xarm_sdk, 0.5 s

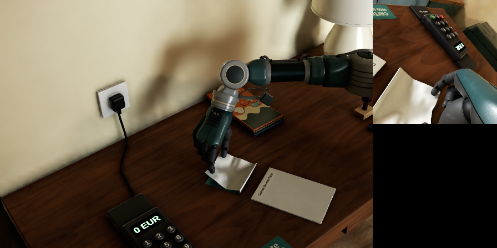R 683 -227 937, 1 -1 -100, 42 91 0, 31, tips 15 15 125, 21 79 125, 6 44 74, -10 40 66, -22 39 60. Camera 579 653 1758, 15 -77 -62, -99 -15 -6
arm.set_servo_cartesian([682.7, -227.4, 936.6, -179.8, 0.4, 154.9])
arm.set_gripper_position(278)
arm.move_thumb(15.5, 14.9, 124.6)
arm.move_index(20.9, 78.8, 125.3)
arm.move_middle(6.4, 43.6, 74.1)
arm.move_ring(-10.3, 39.9, 66.2)
arm.move_little(-21.6, 39.4, 59.7)

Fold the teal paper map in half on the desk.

arm.set_servo_cartesian([684.3, -226.9, 917.8, -179.9, 0.3, 154.7])
arm.set_gripper_position(282)
arm.move_thumb(15.5, 14.8, 124.6)
arm.move_index(20.9, 78.6, 125.3)
arm.move_middle(6.3, 43.5, 74.0)
arm.move_little(-20.9, 39.3, 59.3)
